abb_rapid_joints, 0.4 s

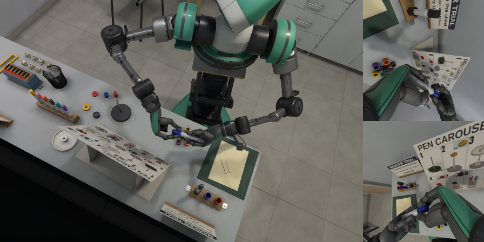R joints 75 72 -59 116 95 -63 100, 497 -158 252, -3 87 -48, 68 -34 -65, 10, tips 15 33 124, 24 57 125, 5 59 123, -10 43 56, -22 41 51. L joints 47 30 -48 109 73 -45 137, 491 -107 231, 8 -97 24, -35 20 92, 9, tips 15 -35 123, 24 -61 125, 6 -58 124, -10 -43 56, -22 -42 51. Torso joints 235. Base. Camera 848 -139 1072, -44 -1 -90, -16 98 7
T_ROB_R: MoveAbsJ [74.7,71.8,-58.7,115.9,94.6,-63.0,100.3], vmax, fine, tool0;
T_ROB_R: g_MoveTo 9.8;
T_ROB_R: Set_thumb [15.1,33.2,123.8];
T_ROB_R: Set_index [23.9,57.1,124.9];
T_ROB_R: Set_middle [5.3,59.0,123.2];
T_ROB_R: Set_ring [-9.9,43.2,56.3];
T_ROB_R: Set_little [-22.2,41.4,51.1];
T_ROB_L: MoveAbsJ [46.8,29.8,-48.4,109.5,73.5,-44.6,137.2], vmax, fine, tool0;
T_ROB_L: g_MoveTo 9.3;
T_ROB_L: Set_thumb [14.6,-35.2,123.5];
T_ROB_L: Set_index [24.2,-61.2,125.0];
T_ROB_L: Set_middle [5.8,-57.8,124.0];
T_ROB_L: Set_ring [-9.9,-42.9,56.3];
T_ROB_L: Set_little [-21.9,-41.7,51.3];
Set_torso [235.2];
Set_base [0.0,0.0,0.0];

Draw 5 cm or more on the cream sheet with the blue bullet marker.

T_ROB_R: MoveAbsJ [74.4,70.7,-59.2,116.7,94.0,-62.4,101.4], vmax, fine, tool0;
T_ROB_R: g_MoveTo 0.0;
T_ROB_R: Set_thumb [17.2,50.5,118.4];
T_ROB_R: Set_index [22.1,49.5,122.1];
T_ROB_R: Set_middle [5.2,50.2,121.5];
T_ROB_R: Set_ring [-9.9,43.4,56.2];
T_ROB_R: Set_little [-21.6,41.4,52.0];
T_ROB_L: MoveAbsJ [45.6,31.1,-47.7,110.1,75.7,-44.0,134.7], vmax, fine, tool0;
T_ROB_L: g_MoveTo 0.0;
T_ROB_L: Set_thumb [15.6,-42.2,121.4];
T_ROB_L: Set_index [23.2,-57.2,124.0];
T_ROB_L: Set_middle [5.8,-55.9,123.1];
T_ROB_L: Set_ring [-10.0,-43.2,56.5];
T_ROB_L: Set_little [-21.6,-41.7,51.4];
Set_base [0.0,0.1,0.0];
